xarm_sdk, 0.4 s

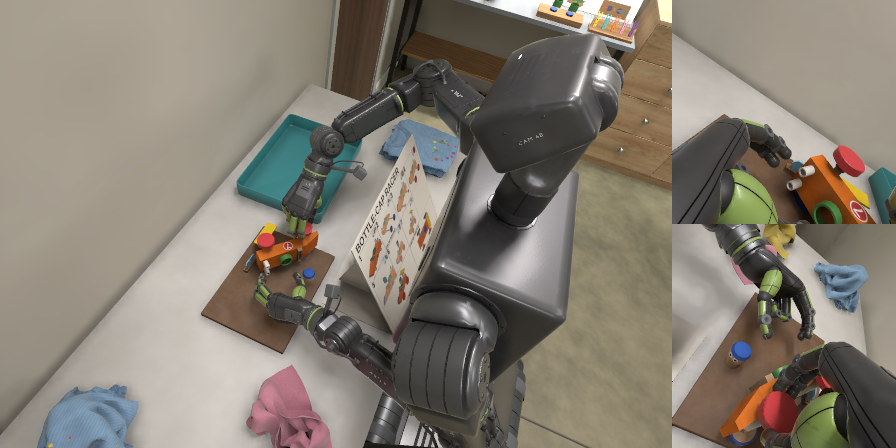R 383 -147 120, -1 0 -100, 8 100 0, 34, tips 15 23 124, 24 71 125, 6 73 125, -10 40 63, -21 39 57. L 378 -5 85, 55 -75 -36, -81 -59 -1, 62, tips 14 -9 124, 24 -85 125, 6 -85 125, -10 -40 66, -22 -39 59. Base. Camera 132 454 963, 17 -60 -78, -91 -40 11
right.set_servo_cartesian([383.4, -146.7, 120.4, -179.8, -0.3, 175.2])
right.set_gripper_position(301)
right.move_thumb(15.2, 22.8, 124.3)
right.move_index(23.8, 70.9, 125.3)
right.move_middle(6.4, 72.7, 125.4)
right.move_ring(-10.0, 40.3, 63.0)
right.move_little(-20.9, 39.0, 56.8)
left.set_servo_cartesian([378.0, -5.5, 84.9, -178.3, -68.8, -55.7])
left.set_gripper_position(546)
left.move_thumb(14.4, -8.6, 124.3)
left.move_index(24.1, -85.3, 125.4)
left.move_middle(6.2, -85.3, 125.1)
left.move_ring(-9.5, -40.1, 66.1)
left.move_little(-21.5, -39.4, 59.3)
base.move(0.0, 0.0, 0.0)

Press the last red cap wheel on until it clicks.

right.set_servo_cartesian([383.7, -146.5, 125.3, -179.8, -0.3, 175.2])
right.set_gripper_position(168)
right.move_thumb(17.1, 47.9, 116.8)
right.move_index(22.6, 58.1, 122.4)
right.move_middle(5.4, 58.7, 120.4)
right.move_ring(-10.0, 40.2, 58.9)
right.move_little(-20.7, 39.1, 53.8)
left.set_servo_cartesian([378.0, -5.6, 84.8, -178.3, -68.7, -55.7])
left.set_gripper_position(549)
left.move_thumb(14.6, -8.3, 124.3)
left.move_index(24.1, -85.5, 125.4)
left.move_middle(6.2, -85.5, 125.2)
left.move_ring(-9.6, -40.1, 65.5)
left.move_little(-21.2, -39.4, 58.5)
